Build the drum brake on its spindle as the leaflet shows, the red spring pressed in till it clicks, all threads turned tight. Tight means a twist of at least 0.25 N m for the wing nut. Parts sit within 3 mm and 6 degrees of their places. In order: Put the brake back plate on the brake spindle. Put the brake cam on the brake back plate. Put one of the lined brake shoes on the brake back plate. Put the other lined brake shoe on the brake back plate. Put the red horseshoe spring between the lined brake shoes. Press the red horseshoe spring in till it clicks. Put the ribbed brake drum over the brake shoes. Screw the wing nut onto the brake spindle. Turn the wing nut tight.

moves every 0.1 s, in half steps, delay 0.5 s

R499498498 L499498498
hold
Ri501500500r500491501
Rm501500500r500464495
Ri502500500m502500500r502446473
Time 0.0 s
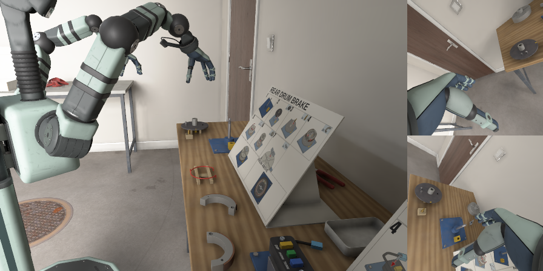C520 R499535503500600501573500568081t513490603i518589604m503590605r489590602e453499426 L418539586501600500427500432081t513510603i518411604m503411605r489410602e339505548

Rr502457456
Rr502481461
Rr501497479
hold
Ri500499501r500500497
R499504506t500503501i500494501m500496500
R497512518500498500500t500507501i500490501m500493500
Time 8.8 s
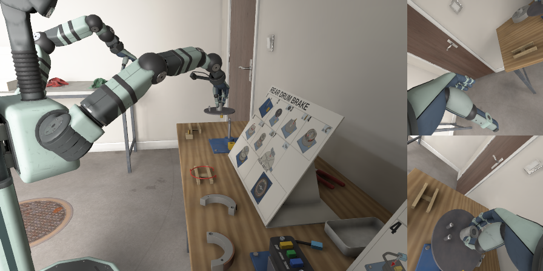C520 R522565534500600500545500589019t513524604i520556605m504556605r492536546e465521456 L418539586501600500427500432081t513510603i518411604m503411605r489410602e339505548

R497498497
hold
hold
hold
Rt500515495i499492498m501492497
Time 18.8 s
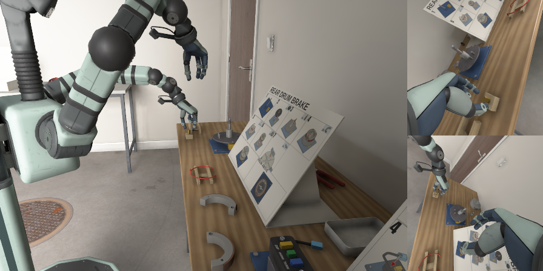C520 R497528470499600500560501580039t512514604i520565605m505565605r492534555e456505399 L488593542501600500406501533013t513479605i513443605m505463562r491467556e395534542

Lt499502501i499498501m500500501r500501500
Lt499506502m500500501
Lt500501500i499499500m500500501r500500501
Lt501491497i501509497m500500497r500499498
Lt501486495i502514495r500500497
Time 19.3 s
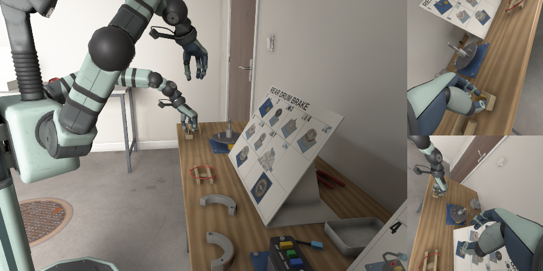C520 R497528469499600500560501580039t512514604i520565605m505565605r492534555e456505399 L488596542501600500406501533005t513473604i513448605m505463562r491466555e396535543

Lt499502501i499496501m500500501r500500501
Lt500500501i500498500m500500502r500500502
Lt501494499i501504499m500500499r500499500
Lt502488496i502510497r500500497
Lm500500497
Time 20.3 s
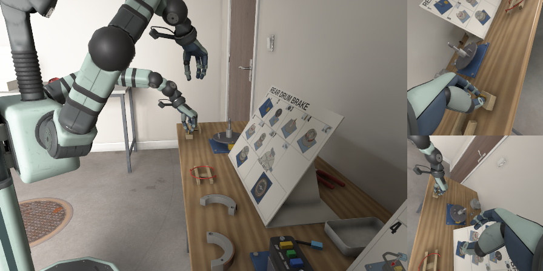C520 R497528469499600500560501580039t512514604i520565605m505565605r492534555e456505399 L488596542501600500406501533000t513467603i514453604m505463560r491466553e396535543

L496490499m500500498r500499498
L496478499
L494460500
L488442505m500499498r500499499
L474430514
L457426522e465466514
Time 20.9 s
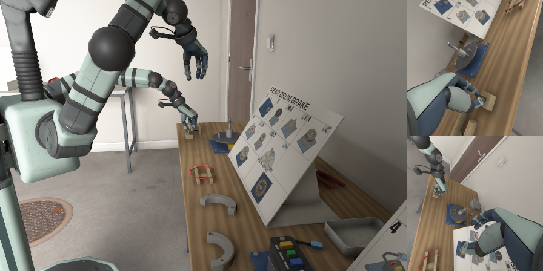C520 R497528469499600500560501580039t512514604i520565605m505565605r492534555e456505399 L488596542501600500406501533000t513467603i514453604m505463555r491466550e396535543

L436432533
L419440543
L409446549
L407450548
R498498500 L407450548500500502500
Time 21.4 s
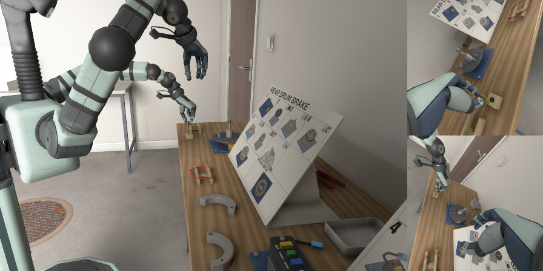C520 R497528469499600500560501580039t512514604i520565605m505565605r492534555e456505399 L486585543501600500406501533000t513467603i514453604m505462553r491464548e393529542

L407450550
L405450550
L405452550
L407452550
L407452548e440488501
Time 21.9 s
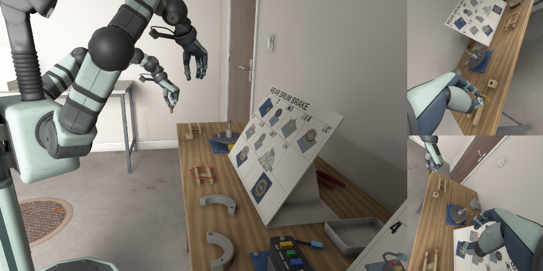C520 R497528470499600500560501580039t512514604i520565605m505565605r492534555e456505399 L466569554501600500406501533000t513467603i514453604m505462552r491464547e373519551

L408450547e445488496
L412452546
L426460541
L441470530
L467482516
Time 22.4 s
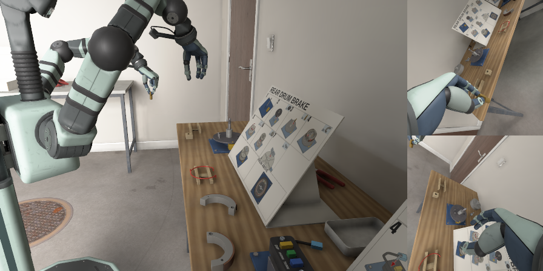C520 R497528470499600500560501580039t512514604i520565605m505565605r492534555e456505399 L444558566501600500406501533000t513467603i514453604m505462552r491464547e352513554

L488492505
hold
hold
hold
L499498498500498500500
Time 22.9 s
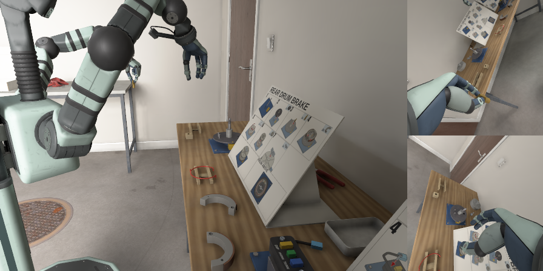C520 R496528470499600500560501580039t512514604i520565605m505565605r492534555e456505399 L421546578501600500406501533000t513467603i514453604m505462552r491464547e340510552

B500500498
B502498492
B504496483
B506494473
B508492463
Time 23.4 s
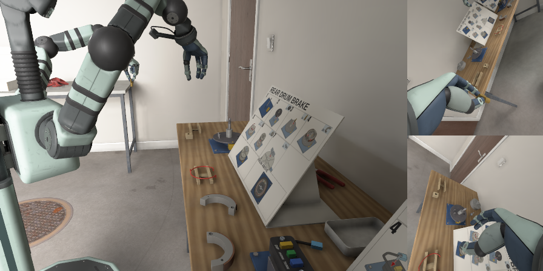C520 R497528470499600500560501580039t512514604i520565605m505565605r492534555e456505399 L419545579500600500406500533000t513467603i514453604m505462552r491464547e339509552

B509489455
B511487447
B512486440
B514484433
B515483428
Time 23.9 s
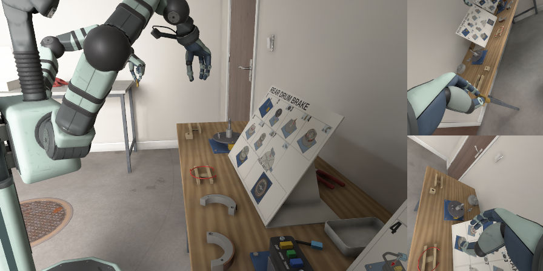C520 R500528462499600500565501576039t512514604i520565605m505565605r492534555e455505395 L429545576500600500408501538000t513467603i514453604m505462552r491464547e346509553

B516482424
B516481420
B516480417
B517479416
B517479416
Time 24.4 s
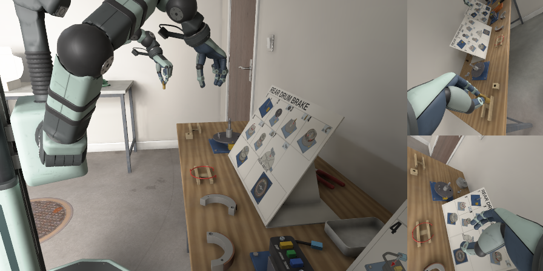C520 R509528431499600500580501560039t512514604i520565605m505565605r492534555e452505377 L464545558500600499418501557000t513467603i514453604m505462552r491464547e376509553

B517480417
B516481419
B516481422
B515482425
B514484430
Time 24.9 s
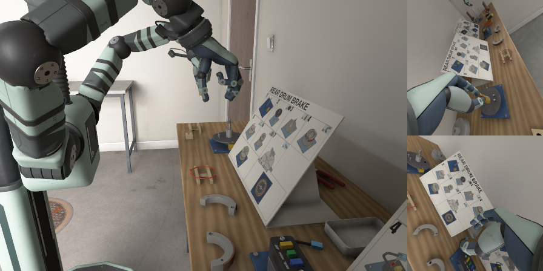C520 R511528387499600500594501534039t512514604i520565605m505565605r492534555e440505352 L505545521500600499438500579000t513467603i514453604m505462552r491464547e419509543

B513485437
B512487444
B510489451
B508491459
B506492468
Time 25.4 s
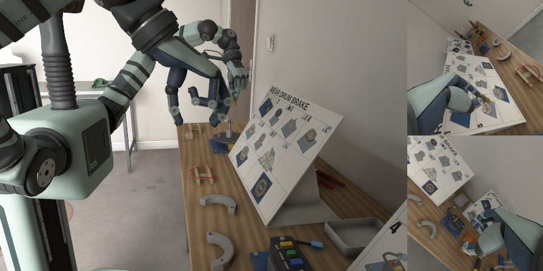C520 R501528349499600500600501509039t512514604i520565605m505565605r492534555e421505332 L530545480500600500461500592000t513467603i514453604m505462552r491464547e456509521

Lt500491497i502511496 B505494478
B503497487
hold
L499500506
Lt502489496
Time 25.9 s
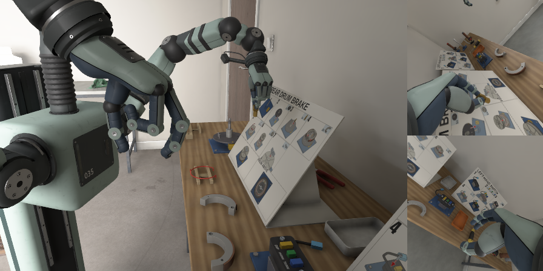C520 R487528323499600501599501489039t512514604i520565605m505565605r492534555e406506322 L542545445500600500480500598000t513467603i514453604m505462552r491464547e477509500

hold
hold
L497502514
L492506531
L487510561
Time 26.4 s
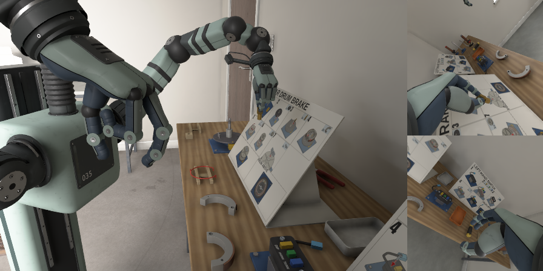C520 R483528317499600500599501484039t512514604i520565605m505565605r492534555e402505320 L543545437500600500484500599000t512468604i514454604m505462552r491464547e481509495

L485514583
L491514599
L500512605
L510508608
L516506607
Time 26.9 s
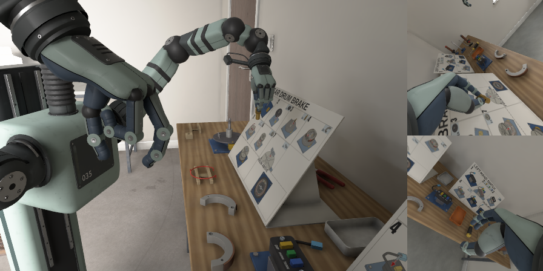C520 R484528317499600500599501484039t512514604i520565605m505565605r492534555e402505320 L542546441500600500484500599000t512468604i514454604m505462552r491464547e480509497

L512510608
L503514610
L495522610
L491530607502498500500
L492544597
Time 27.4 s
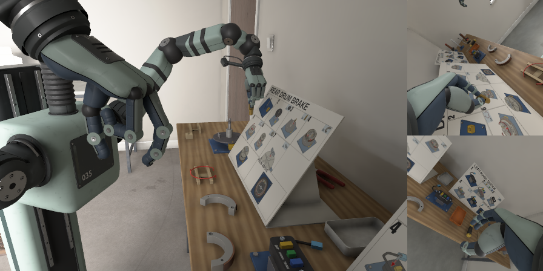C520 R483528318499600500599501484039t512514604i520565605m505565605r492534555e402505320 L542550468500600499484501599000t512468604i514454604m505462552r491464547e474511507

L493560585e511526521
L496578573
L497586561
L496582548
L497572534
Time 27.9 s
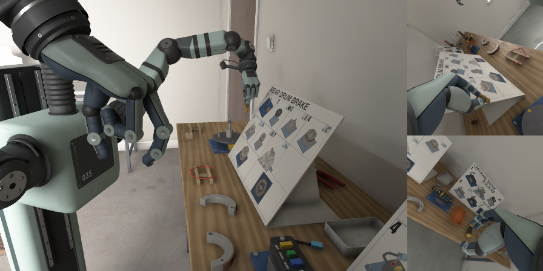C520 R483528318499600500599501484039t512514604i520565605m505565605r492534555e402505320 L543555494500600500484500599000t512468604i514454604m505462552r491464547e472511509

L497550518
L498528508
L498510501
hold
L496500499
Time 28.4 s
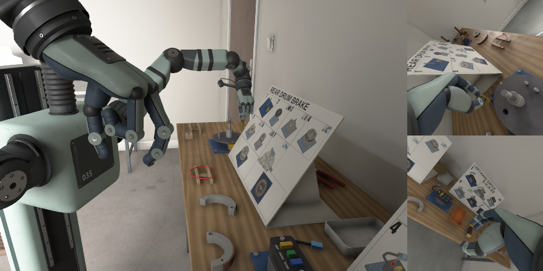C520 R484528318499600500599501484039t512514604i520565605m505565605r492534555e402505320 L542577514500600500483500599000t512468604i514454604m505462552r491464547e474520517

hold
hold
hold
hold
hold
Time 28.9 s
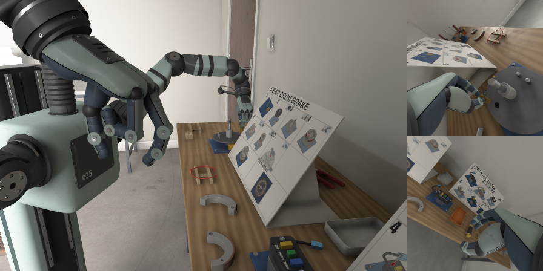C520 R484528318499600500599501484039t512514604i520565605m505565605r492534555e402505320 L542583515500600501483499599000t512468604i514454604m505462552r491464547e475523519

L499498498
L497498495
L497498495
Lt503489496
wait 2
L498500501
L495502505500498500500
L494508509500496502500
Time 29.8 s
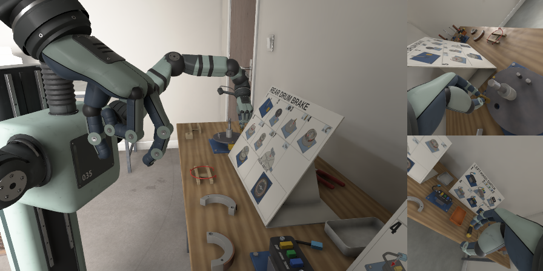C520 R484528318499600500599501484039t512514604i520565605m505565605r492534555e402505320 L542583515500600501483499599000t512468604i514454604m505462552r491464547e474523519

L493510511498496501500
L495510511498496501500
L496510509
L495510505500498500500
L496510501
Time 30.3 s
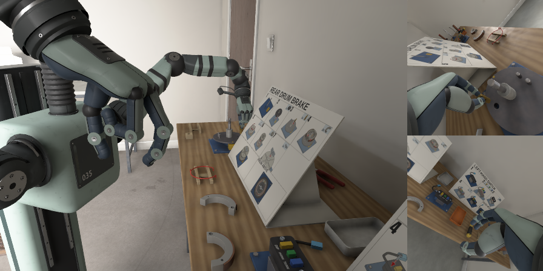C520 R484528318499600500599501484039t512514604i520565605m505565605r492534555e402505320 L542583515500600500483499599000t513468604i514454604m505462552r491464547e474523520

L498512500
L499516498
L499518498
L498516500
L498514500
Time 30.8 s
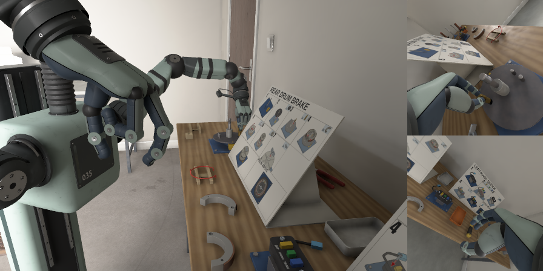C520 R484528318499600500599501484039t512514604i520565605m505565605r492534555e402505320 L541587518498600499480501598000t513468604i514454604m505462552r491464547e474525521

L499512498
L499506498
hold
hold
L499500498
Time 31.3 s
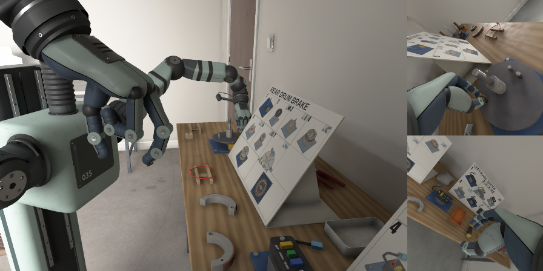C520 R484528318499600500599501484039t512514604i520565605m505565605r492534555e402505320 L541590518499600499480501598000t514468604i514455604m505462552r491464547e474527523

L499494498
L499484498
L499474498
L497468497
L497470497
L496478499
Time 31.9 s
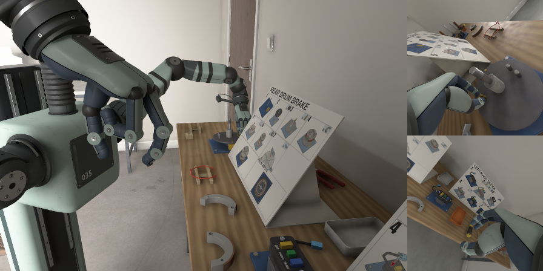C520 R483528318499600500599501484039t512514604i520565605m505565605r492534555e402505320 L541592518499600499480500598000t514469604i514455604m505462552r491464547e474528523

L498488501
L498494501
L498496500
hold
Lt500488496
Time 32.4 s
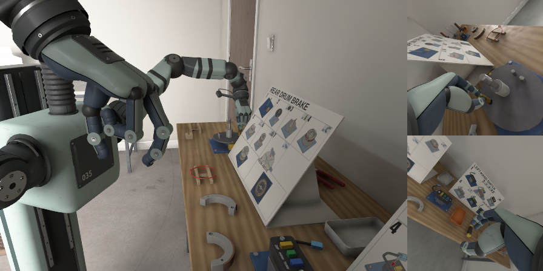C520 R484528318499600500599501484039t512514604i520565605m505565605r492534555e402505320 L541586518499600499480501598000t514468604i514455604m505462552r491464547e474525521

hold
hold
hold
L498500500500502500500
L498502500499504498500
L498504500499506498500
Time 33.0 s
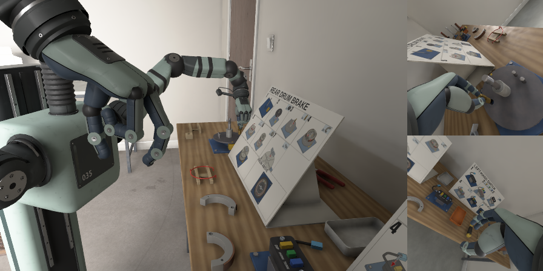C520 R484528318499600500599501484039t512514604i520565605m505565605r492534555e402505320 L541585518499600499480501598000t514468604i514455604m505462552r491464547e474524521

L496506499499506496500
L496508499
L498510500
L498512500
L499514498
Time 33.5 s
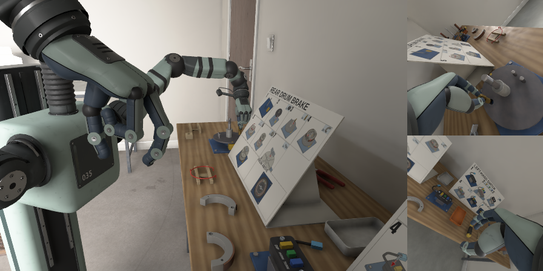C520 R484528318499600500599501484039t512514604i520565605m505565605r492534555e402505320 L541585518499600499481501598000t513468604i514454604m505462552r491464547e474525521

L499516498
L498516500
L498516500
L499516498
hold
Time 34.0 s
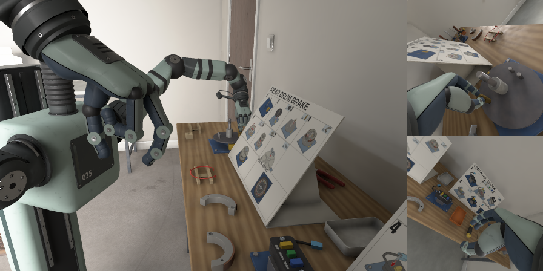C520 R484528318499600500599501484039t512514604i520565605m505565605r492534555e402505320 L541588518501600498484502599000t513468604i514454604m505462552r491464547e474526522

hold
L499498498
L499492498
L499480498
L499468498
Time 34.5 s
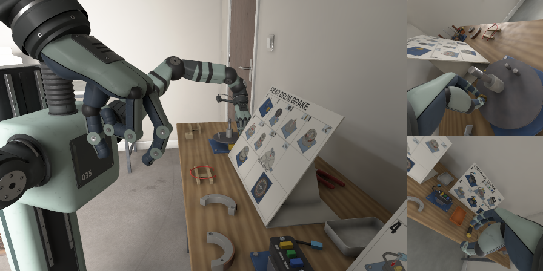C520 R483528318499600500599501485039t512514604i520565605m505565605r492534555e402505320 L541592518501600498483502599000t513468604i514455604m505462552r491464547e474528523

L499466498
L499472498
L498484500
L498492500
hold
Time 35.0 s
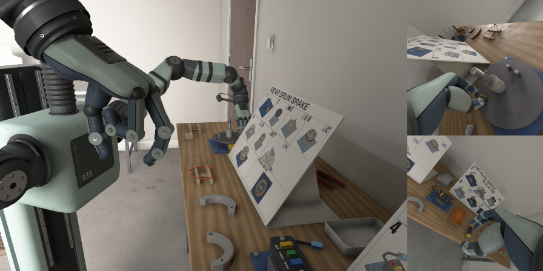C520 R484528318499600500599501484039t512514604i520565605m505565605r492534555e402505320 L541590518500600498484502599000t513469604i514455604m505462552r491464547e474527522

hold
L496498499
hold
Lt503488496
L498498500
hold
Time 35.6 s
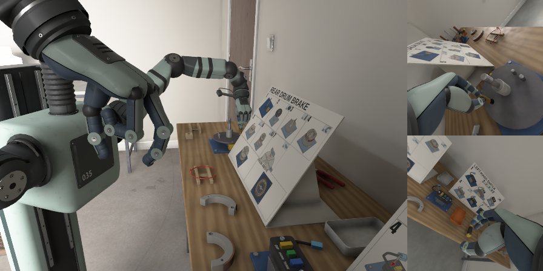C520 R484528318499600500599501484039t512514604i520565605m505565605r492534555e402505320 L541585518501600498484502599000t513468604i514455604m505462552r491464547e474525521

hold
L496500499503500503500
L496502499505498503500
L499504498505496503500
L499504498505496503500
L496506499
L496510499502500500500
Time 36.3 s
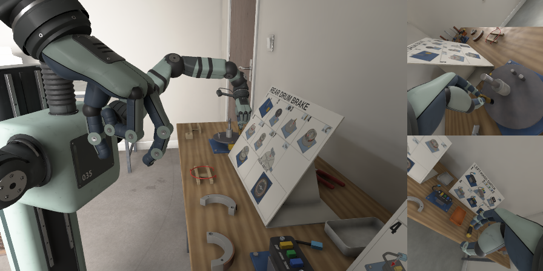C520 R484528318499600500599501484039t512514604i520565605m505565605r492534555e402505320 L541585518501600498484502599000t513468604i514455604m505462552r491464547e474525521

L498512500
L498514500
L498516500
L498518500
L498514500e510514502
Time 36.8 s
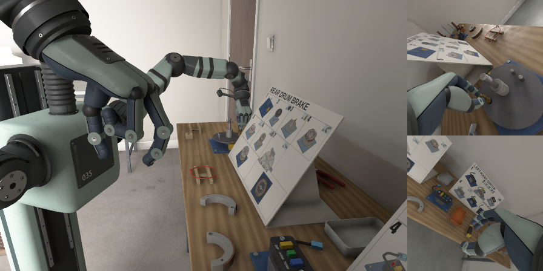C520 R484528318499600500599501484039t512514604i520565605m505565605r492534555e402505320 L541587518497600503482497598000t513468604i514455604m505462552r491464547e475524520

L499510498
L499506498
hold
hold
Lt500494498i500504498
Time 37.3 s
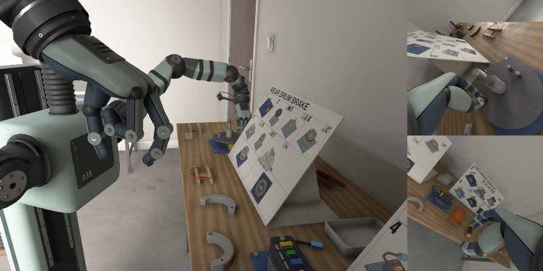C520 R484528318499600500599501484039t512514604i520565605m505565605r492534555e402505320 L541591518497600503482497598000t514468604i514455604m505462552r491464547e475526521

L498502500t500499500i500500501
L498500500t500501500i500499500
L498498500i500499500
Li500499499
L496492499t500501500i500498500
L496484499t500503499i500497500
L499474498
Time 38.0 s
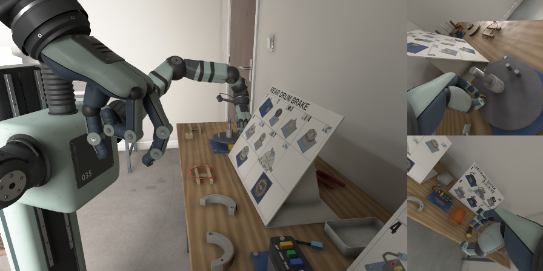C520 R483528318499600500599501484039t512514604i520565605m505565605r492534555e402505320 L541592518497600503482497598000t513470605i514455604m505462552r491464547e476527521

L499460498t500503500m500500501r500501501
L498452500i499497501m500503503r500501504
L496456499i499496501m500500505r500501504
L498468500t499501500i499496501m500500507r500501505
L498484500m500500506r500501504
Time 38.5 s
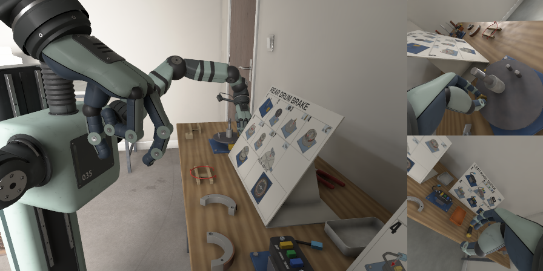C520 R484528318499600500599501484039t512514604i520565605m505565605r492534555e402505320 L541591518497600503482497598002t513472605i514453604m505462552r491464547e476526521

L498494500r500501503
Lm500500502r500500502
Lm500500502
Li500499500
Lt500504501i500494502m499500504
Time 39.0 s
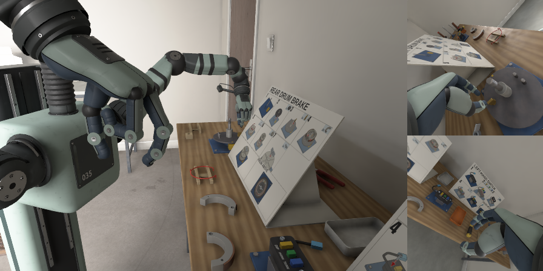C520 R483528318499600500599501484039t512514604i520565605m505565605r492534555e402505320 L541581518498600503482497598007t513475604i513447605m506463557r491466552e475522518

Lt500514502i500483502m499497517
Lt500526501i502474501m498480535
Lt500529498i505474498m498453537
Lt500522497i505481497m501455524
Li505491497m502466507
Lm502485501
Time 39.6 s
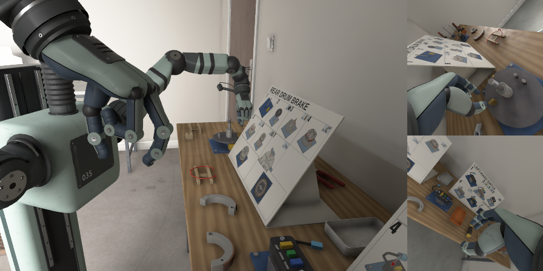C520 R484528318499600500599501484039t512514604i520565605m505565605r492534555e402505320 L541581518497600503482497598012t512478605i513442606m505464564r491466555e475522517

Lm501493500
hold
L497496497t500499501i501500500m500501500
L494488490500502500500t500496501i500503500m500505500
L493476478500506500500t500492501i500507500m500509500
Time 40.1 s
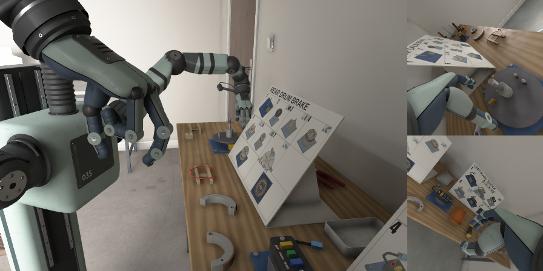C520 R484528318499600500599501484039t512514604i520565605m505565605r492534555e402505320 L541581518497600503482497598081t512510603i519413605m505415605r491466555e475522517

L491458456500512500500t500489501i500508499m500511500
L487440439500516500500t500490501m500511500
L484428426500518500500i500505499m500506500
L484426417498516500500t500496499m500505500
L488438410500506500500t500497498i500504500m500504500
L496454404500492500500t500504499i500502500m500502499
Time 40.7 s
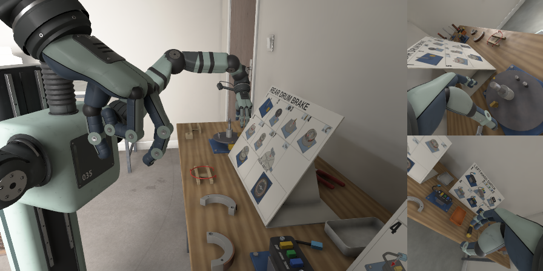C520 R484528318499600500599501484039t512514604i520565605m505565605r492534555e402505320 L541579517497600503483497598080t512508604i520418606m505414605r491466555e475520517

L504470398500476500500t500497500i500505500m500505499r500500499
L509480393502466500500t500498500i500501500m500501500r500500501e506518516
L508484395502462500500i500501500m500501500r500500501
L506488403502460499500t501492500i500503500m500503500r500500499
L499494417500460498500t500499500i500499500m500499500r501500500
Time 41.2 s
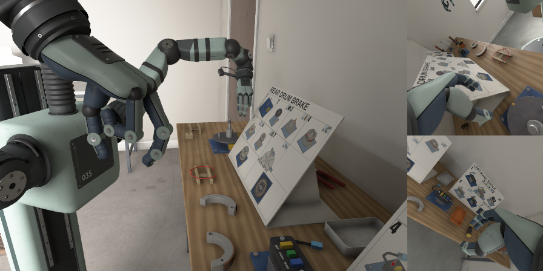C520 R484528318499600500599501484039t512514604i520565605m505565605r492534555e402505320 L538562496498600503496497600055t512495605i520428605m505427605r491466555e471511510

L492502436500460498500r501500500e508516510
L487508453500462500500r500500501e511522513
L485512463500462500500e515524512
L484514467502460500500e516522508
L483514469502460500500e512512501
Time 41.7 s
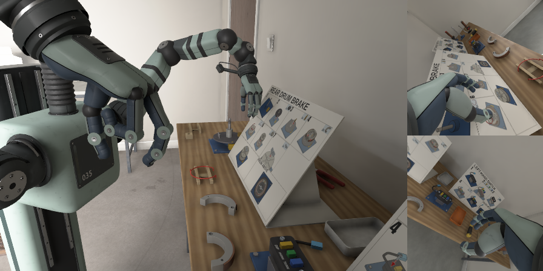C520 R484528318499600500599501484039t512514604i520565605m505565605r492534555e402505320 L540556469496600504467495594049t513492605i520431605m505431605r491466555e472513512

L481512468502462500500e506498493
L481512468502462500500
L482514466502460500500
L484514467500460500500
L484514467500460500500
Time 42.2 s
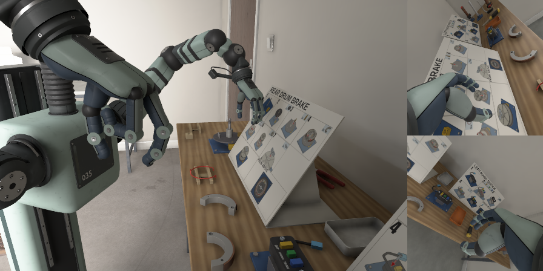C520 R484528318499600500599501484039t512514604i520565605m505565605r492534555e402505320 L537558456495600504436494577051t512492605i520430605m505429605r492466556e474518515

L481514468500460502500
L481514468500460502500
L481512468500460502500
L481512468501460502500
L483512469502460500500
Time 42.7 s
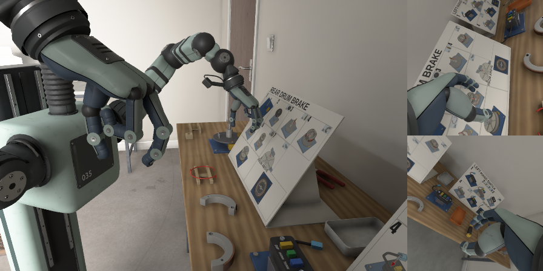C520 R483528318499600500599501484039t512514604i520565605m505565605r492534555e402505320 L533562447493600503413492549051t512492605i520430605m505429605r492466556e476515511

L483514469502460500500e499468432
L481514468500460502500e490464427
L481512468500460502500e492470428
L481512468500460500500e491476423
L483516469500460500500e489480421
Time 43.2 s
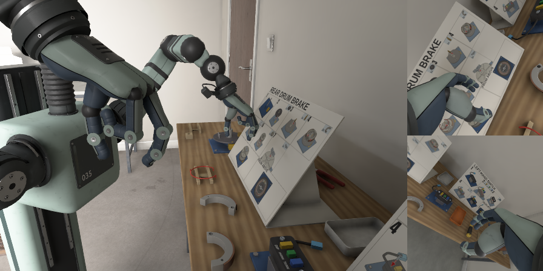C520 R483528318499600500599501484039t512514604i520565605m505565605r492534555e402505320 L529566438490599500402490515051t512492605i520430605m505429605r492466556e477508499

L486518467500460502500e488484418
L487528464500460502500e495494416
L488540460500460502500e498504411
L491554454500460502500e511518410
L494560451498462500500e522530413
